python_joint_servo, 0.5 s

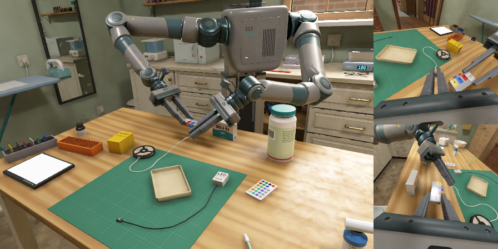R joints 47 106 -87 133 5 3 -118, 417 -412 89, 66 50 -57, 61 -80 0, 35. L joints 55 -11 -68 76 -116 52 2, 529 -403 77, 0 -83 -56, -93 -21 31, 9. Torso joints 670. Camera 1393 -510 483, -92 9 -39, 13 99 -7
right.servo_j([0.815, 1.854, -1.522, 2.320, 0.089, 0.053, -2.056])
right.gripper.move(0.035)
left.servo_j([0.955, -0.198, -1.181, 1.332, -2.022, 0.902, 0.041])
left.gripper.move(0.009)
torso.move(0.670)

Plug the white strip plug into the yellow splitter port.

right.servo_j([0.942, 1.779, -1.607, 2.373, 0.099, -0.139, -2.012])
right.gripper.move(0.025)
left.servo_j([0.890, -0.191, -1.109, 1.421, -2.282, 0.954, 0.472])
left.gripper.move(0.000)
torso.move(0.669)
